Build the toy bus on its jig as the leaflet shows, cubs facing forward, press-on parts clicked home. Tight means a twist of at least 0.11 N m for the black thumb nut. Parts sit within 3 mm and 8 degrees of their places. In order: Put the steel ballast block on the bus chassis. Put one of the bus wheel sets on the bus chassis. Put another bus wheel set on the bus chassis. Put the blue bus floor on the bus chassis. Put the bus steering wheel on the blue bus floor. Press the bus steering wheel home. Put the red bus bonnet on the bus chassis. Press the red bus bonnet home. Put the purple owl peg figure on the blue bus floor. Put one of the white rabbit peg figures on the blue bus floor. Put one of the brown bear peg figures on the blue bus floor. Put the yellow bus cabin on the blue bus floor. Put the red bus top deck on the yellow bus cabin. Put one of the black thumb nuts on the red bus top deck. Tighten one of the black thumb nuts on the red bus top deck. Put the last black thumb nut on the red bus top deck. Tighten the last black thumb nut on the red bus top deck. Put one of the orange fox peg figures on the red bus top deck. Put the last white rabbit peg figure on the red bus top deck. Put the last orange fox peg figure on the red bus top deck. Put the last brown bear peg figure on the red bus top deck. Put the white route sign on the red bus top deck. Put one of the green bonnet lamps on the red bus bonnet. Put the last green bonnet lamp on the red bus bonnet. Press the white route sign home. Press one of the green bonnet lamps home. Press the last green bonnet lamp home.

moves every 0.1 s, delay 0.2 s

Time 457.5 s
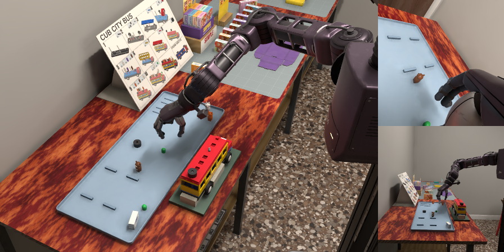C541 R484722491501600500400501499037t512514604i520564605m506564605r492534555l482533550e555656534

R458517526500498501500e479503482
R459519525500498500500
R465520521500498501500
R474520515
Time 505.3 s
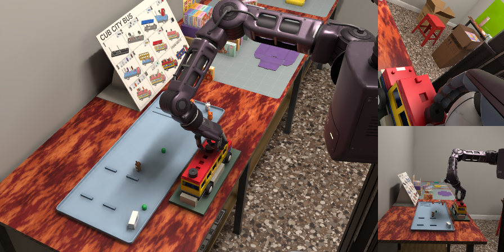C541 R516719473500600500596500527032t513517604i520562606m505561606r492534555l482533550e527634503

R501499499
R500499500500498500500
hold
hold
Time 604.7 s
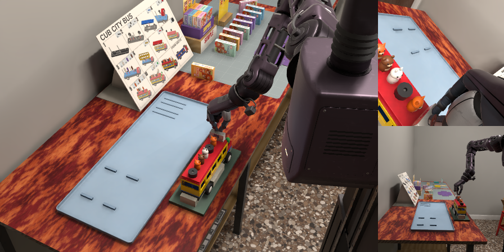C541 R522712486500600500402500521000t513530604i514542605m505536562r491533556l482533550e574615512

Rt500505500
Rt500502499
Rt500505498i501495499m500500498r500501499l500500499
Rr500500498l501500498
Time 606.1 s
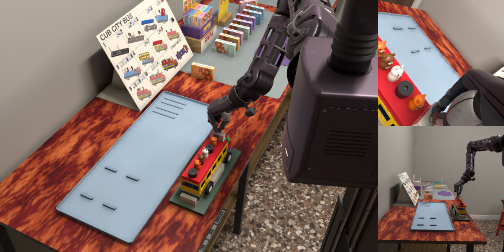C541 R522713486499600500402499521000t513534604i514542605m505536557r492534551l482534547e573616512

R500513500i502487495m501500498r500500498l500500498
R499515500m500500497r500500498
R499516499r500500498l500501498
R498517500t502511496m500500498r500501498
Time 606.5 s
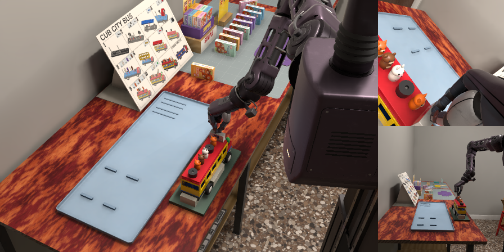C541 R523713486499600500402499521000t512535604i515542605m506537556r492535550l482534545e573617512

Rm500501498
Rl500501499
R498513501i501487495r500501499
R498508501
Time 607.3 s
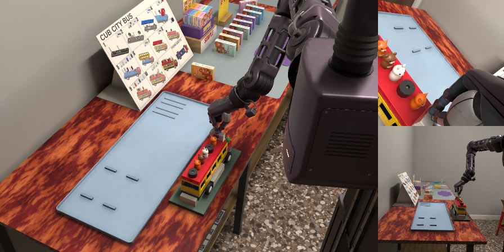C541 R522713486500600500402500521000t511536603i519540605m505538553r492536547l481535543e573616512

Rt503512496i499488495m500500501
Rt503508497i499491496
R499500499t502501500i496499500m500500501r500499501l500500501
Rt503497501i496504501m500499504r500498504l500499503
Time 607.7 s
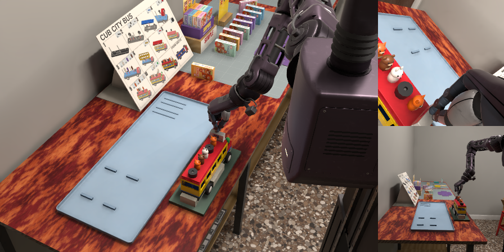C541 R522712486500600500402500521000t510539603i519538604m505538554r492536548l482534544e574615512

Rt505505499i499496498m500499502r500499501l500500501
R499500500t506504500i500497499m500500501
Rt505503499i501498499r499500500
Ri501499500l500500501
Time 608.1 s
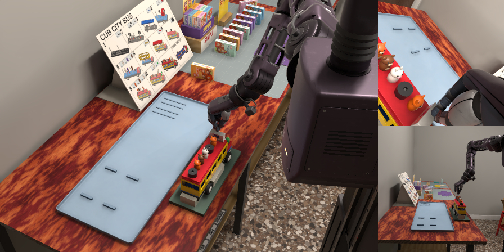C541 R522712486500600500402500521000t507539603i515539604m505537557r492535550l482534545e574615512

R499500499t505501499i501500500m500500501r500500502l500499501
Rt505502500i501499500r500500501
Rt504499500i500501500
Rt504498501i500504501m500500502r500500502l501500502
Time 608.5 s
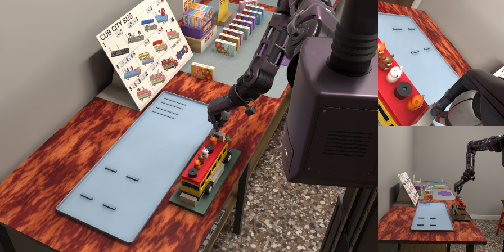C541 R522712486500600500402500521000t507538603i516539604m505537558r491534551l482533546e574615512

Rm500500503r500500503
Ri500503501m500500503l501500502
Rt503500500
Ri500503501m500500501l500499501
hold
Rt503500500
Rt503501500i501502501
hold
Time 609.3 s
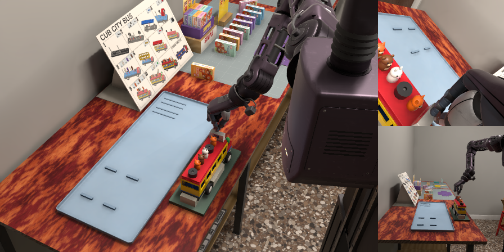C541 R522712486500600500402500521000t508538603i517540605m505537561r492534554l482533549e574615512

Rt503501500i501500500m500500499l500501499
Rt503502499r500500499
R500498505t502500500
R500496514t502495501i500504501m500500501r500499500l501500501
R501505522t502491502i499509502m500500502r500500501l500500501
R501520526t502491501i499510502r500500502l500500501
R501531521t502495501l500500501
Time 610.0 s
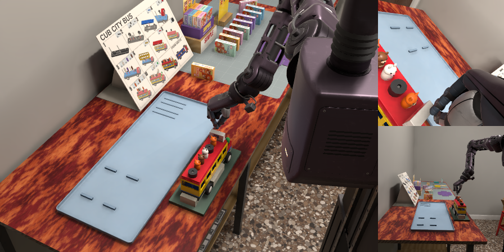C541 R522712491499600500402500521000t509534603i517544606m505537561r492534554l482533549e575613511

R500533512i499502500
R500524503
hold
R500502499t501501500i499500499
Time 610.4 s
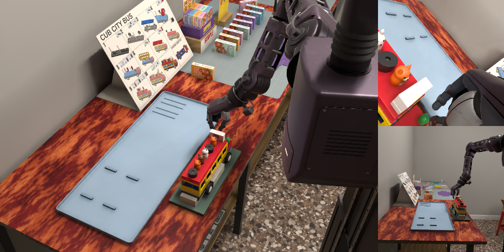C541 R523724497500600500402500521001t511529604i516549606m505537562r492534555l482533550e570620512

hold
Rt501501500i498499499
Rt501504500i499495500
Ri499496500
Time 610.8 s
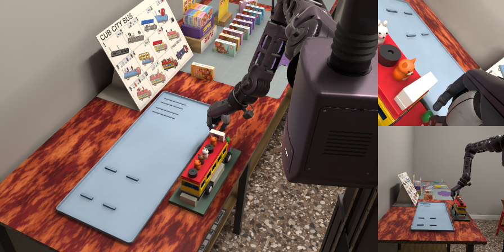C541 R523724497499600500402500521001t512530604i515549605m505537562r492534555l482533550e570621512

Rt501504500i500495499
Rt500504500i500496499
Rt500504500
Rt501503499i501496499
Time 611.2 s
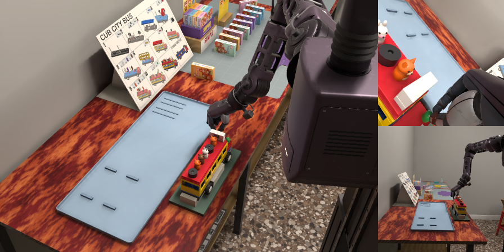C541 R523724497500600500402500521000t512534604i514544605m505537562r492534555l482533550e570621512

Rt501507497i501492497m500500498r500500498l500500498
Rt501504498i501494498m500500497
Rr500500498
Rm500500497r500500498l501500498
R499500498r500500498
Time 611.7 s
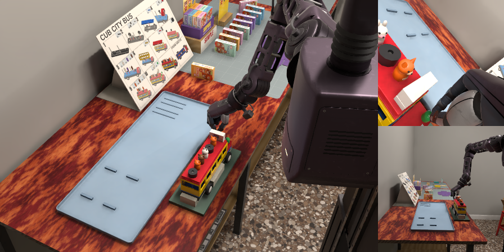C541 R523724497500600500402500521000t513534604i514543605m505537559r492534553l482533548e570621512

R499501497501500499500
R499502497t500504499i501496499r500501499
R499503498
R499505499
R500506499t501505498
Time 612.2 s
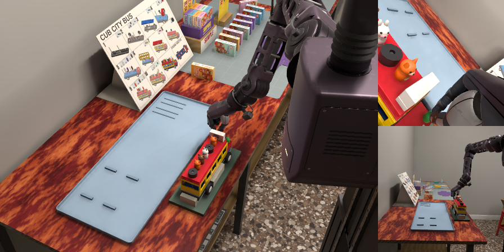C541 R523725496500600501402500521000t513534604i514543605m505537557r492534552l482533547e569622512

R500508499t501510497i501491496r500500499l500501499
R500510500t501508498i501492497m500500499
R500511500
R500512500
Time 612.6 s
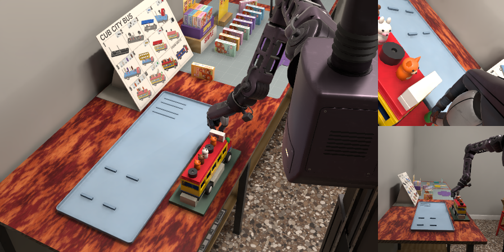C541 R523726496500600501402500521000t512534604i514543605m505537557r492535551l482534546e568623512

R500513500
R500514500
hold
hold
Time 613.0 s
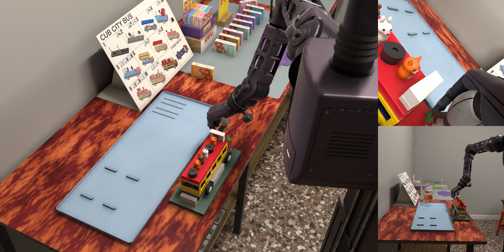C541 R523726496499600501402499521000t511534604i514543605m505537557r492535550l482534546e568623512

R500511500
R500505500
R500500500
R500494500
R500493499
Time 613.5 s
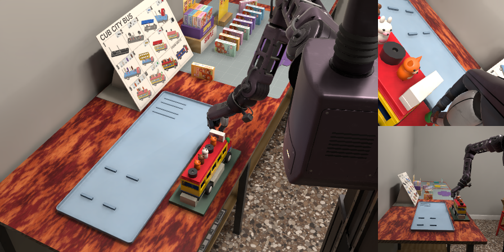C541 R523726496500600501402500521000t511534604i514543605m505537557r492535550l482534546e568623512

Rt501509497i501491497m500500499r500500499l500500499
Rt502511496i502490496r500501498
Rt502512495i502488495m500500498l500500498
Rt502513495i502487495m500500498r500501498l500501498
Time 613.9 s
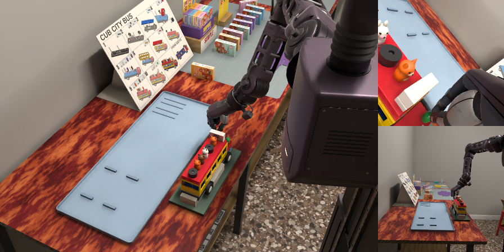C541 R523724497500600501402500521000t512535604i514543605m505537556r492535550l482534545e570621512

R502498498
R508493495m500501498
R514491492t502511497i500490496
R519498489t502505499i499497499m500500501l500500501
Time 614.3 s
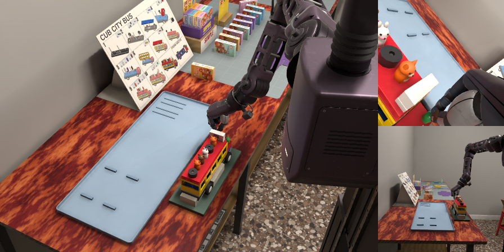C541 R523723496500600501402500521000t511535604i516541605m505537554r492536548l482535543e571620512

R519505489t501503500i499500500m500499504r500499503l501499503
R512506492499499500500t502504499m500499506r500498504l501498504
R504503497t502505498i501497499r500499504
Ri501497499m500500503l500499502
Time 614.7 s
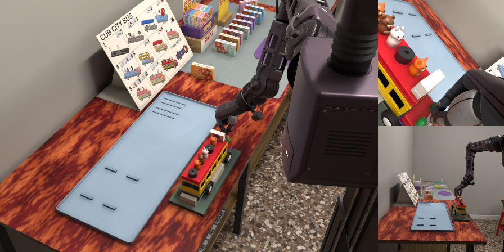C541 R530723493500600501402500521000t511534605i514543605m505537556r492535549l482534545e572620512

Rt501505498i501495498
Rt501506498m500500499
R499501499t501505498r500500499l500501499
R499503499501501500500
R500505499m500500499
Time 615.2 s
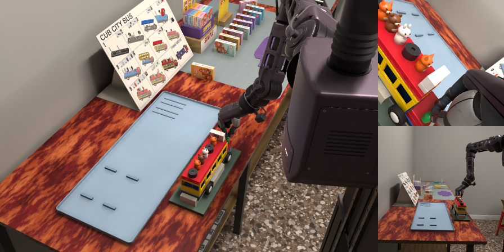C541 R531724492500600500402500520000t511535604i515543605m505537559r492535552l482533548e571620512

R500505499
R500505499
R499506499
R500508499t502510497i501490497r500500499l500500499
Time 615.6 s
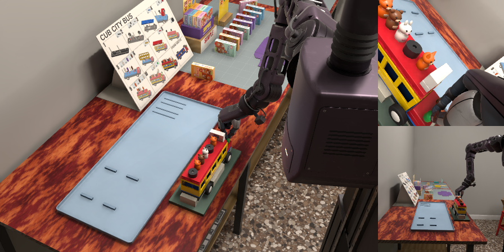C541 R531725492500600501402500521000t511535604i515543605m505537558r492535551l482534547e571621512

R500510500t502509498i501491497m500500499
R500511500
R500513500
R500514500t503510497i501491496
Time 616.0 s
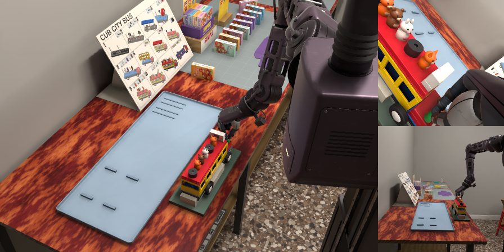C541 R531726492500600501402499521000t511535604i515542605m505537557r492535551l482534546e570622512

R500515500499500499500
R498501501500500500500
hold
hold
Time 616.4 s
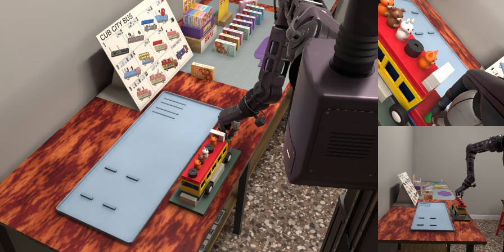C541 R531726492499600501402499521000t510535605i514543605m505537557r492535550l482534546e570622512

hold
Ri501491497
hold
R499501500
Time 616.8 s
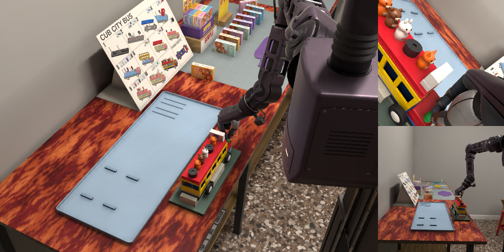C541 R530726493499600501402499521000t511535605i514542605m505537557r492535550l482534546e570622512

R499500500i502492497
R500499499t502505498i501498499
R500498499t502503499i501500500m500500502r500500502l501500502
R500495499499500499500t502502500i499501501m500500503r500500503l501499503
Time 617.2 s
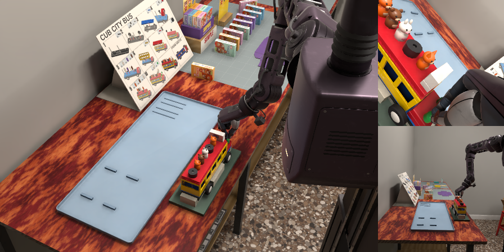C541 R530725493499600501402499521000t510534605i515541605m505537557r492535550l482534546e570622512

R500494499t502504500i499500500m500500504r500499503
Rt503514496i501489496m500500502r500500501l500500501
Rm500500498r499500498l500500498
Rt502508497i501493497
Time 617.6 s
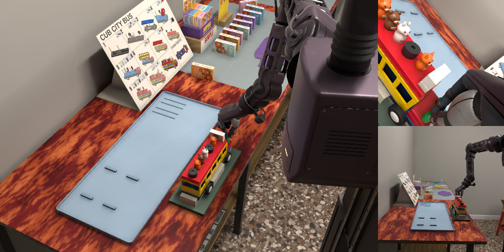C541 R531724493500600500402500521000t511535605i514543606m505537560r492534553l483533548e571620512

Rt503502499i499500500m500500499r500500499l500500499
Rm500500502r500500502l500500501
Rm500500503l500500502
Rt503507498i501496498m500500501
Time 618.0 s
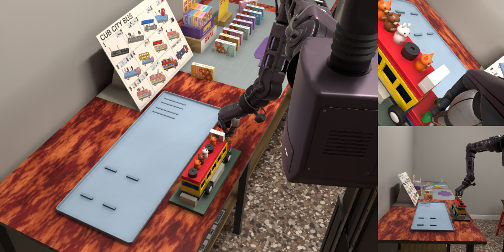C541 R531724493500600500402500521000t510534605i514541605m505537558r491534552l482533547e571620512

Rt502507498i501495498r500500499
Ri501495498m500500499l500500499
R500499499t502505499i501497499m500500499
R500496499t501489502i499512503m499500500r500500501l501500500
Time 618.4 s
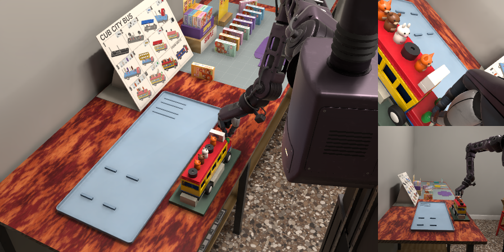C541 R531724493500600500402500521000t511535605i514543605m505537560r492534553l482533548e571620512

R500491499t501466502i498534502m500500502r500500502l501500501
R499484499t501456498i498544498m500500503
R499477499t501465496r500500502l500500502
R499469499t501482496
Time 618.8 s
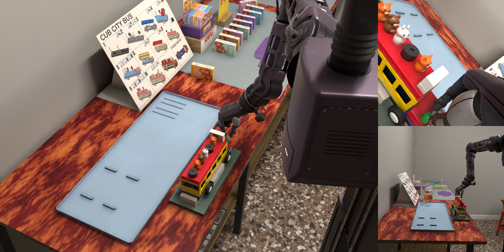C541 R531722493500600500402500521010t511523607i513557608m505537560r492534553l482533548e572619512

R499464499t501494498
R500465499
R500472499
R499484499
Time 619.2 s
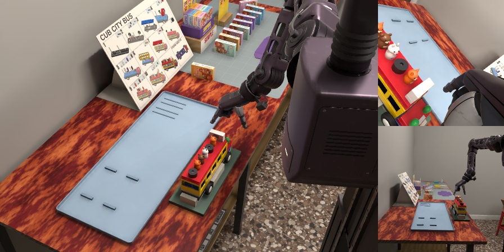C541 R531709493500600500402500521060t513490603i512589604m505537562r492534555l482533550e580606510

hold
R499500499
hold
hold
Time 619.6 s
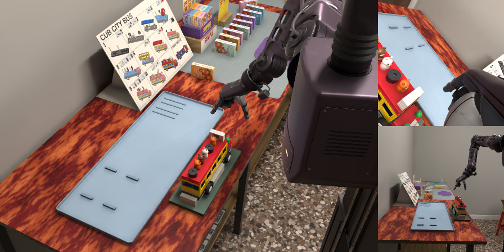C541 R531704492500600500402500521060t513490603i512589604m505537562r492534555l482533550e581603509

hold
hold
hold
hold
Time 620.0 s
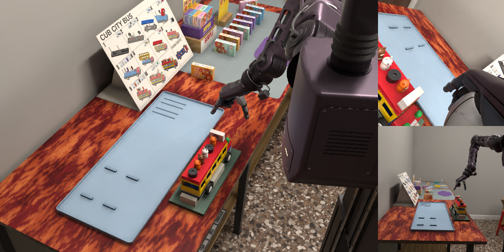C541 R531704492500600500402500521060t513490603i512589604m505537562r492534555l482533550e581603509

hold
hold
hold
hold
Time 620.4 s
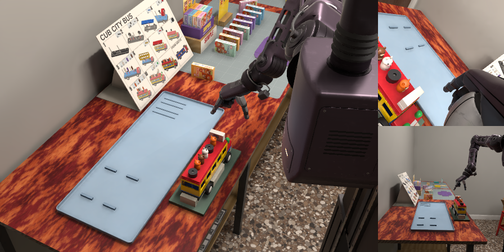C541 R531704492500600500402500521060t513490603i512589604m505537562r492534555l482533550e581603509

hold
hold
hold
hold
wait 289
done
